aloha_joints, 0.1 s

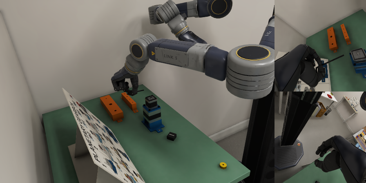R joints 33 83 -81 112 119 -82 -61, 264 -33 263, 0 0 -100, -77 64 0, 14, tips 15 32 124, 23 61 126, 6 61 125, -10 40 66, -22 39 60. L joints 30 81 -87 81 84 -54 -5, 559 27 208, 0 0 -100, -57 82 0, 0, tips 18 -37 106, 19 -52 108, 7 -44 67, -10 -41 59, -22 -41 54. Torso joints 633. Base. Camera 625 751 607, -12 -87 -47, -98 18 -9
[0.516, 1.419, -1.527, 1.406, 1.470, -0.942, -0.094, 0.00, 0.018, -0.037, 0.106, 0.019, -0.052, 0.108, 0.007, -0.044, 0.067, -0.010, -0.041, 0.059, -0.022, -0.041, 0.054, 0.568, 1.452, -1.421, 1.959, 2.079, -1.435, -1.063, 0.14, 0.015, 0.032, 0.124, 0.023, 0.061, 0.126, 0.006, 0.061, 0.125, -0.010, 0.040, 0.066, -0.022, 0.039, 0.060, 0.633, 0.000, 0.000, 0.000]

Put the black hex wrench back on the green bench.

[0.517, 1.419, -1.527, 1.407, 1.470, -0.941, -0.094, 0.00, 0.018, -0.040, 0.105, 0.020, -0.049, 0.106, 0.007, -0.044, 0.067, -0.010, -0.041, 0.059, -0.021, -0.040, 0.055, 0.500, 1.452, -1.419, 1.942, 2.076, -1.433, -1.056, 0.14, 0.015, 0.033, 0.124, 0.023, 0.061, 0.126, 0.006, 0.061, 0.125, -0.010, 0.040, 0.066, -0.021, 0.039, 0.059, 0.633, 0.006, -0.002, -0.037]
